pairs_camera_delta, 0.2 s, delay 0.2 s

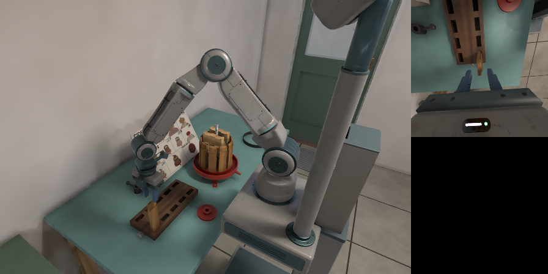R -208 224 936, -1 85 53, 84 29 -45, 36. Base. Camera 894, 1 -85 -53

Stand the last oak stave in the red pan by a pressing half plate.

position x=+0 y=+7 z=+5 rotation rx=+0.0 ry=+0.2 rz=+0.1 | base forward=+0 left=+0 turn_left=+0.0
